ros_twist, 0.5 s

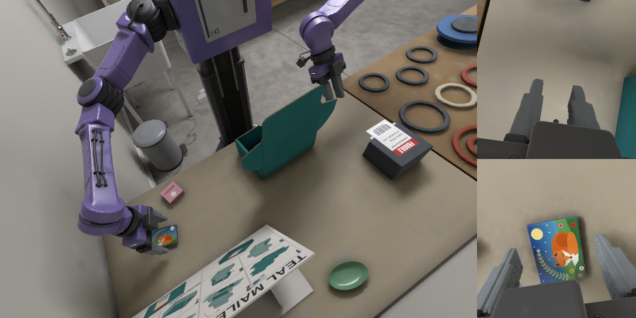R 590 -491 34, 5 18 -98, 96 -27 0, 82. L 488 174 109, 48 11 -87, 12 -99 -6, 30. Base. Camera 890 -285 653, -55 13 -83, 45 88 -15

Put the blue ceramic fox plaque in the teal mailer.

right_twist: {linear: {x: 0.002, y: 0.001, z: -0.022}, angular: {x: 0.00, y: 0.00, z: -0.01}}
right_gripper: {position: 0.069}
left_twist: {linear: {x: 0.000, y: 0.000, z: 0.000}, angular: {x: 0.00, y: 0.00, z: 0.00}}
left_gripper: {position: 0.030}
cmd_vel: {linear: {x: 0.000, y: 0.000}, angular: {z: 0.000}}
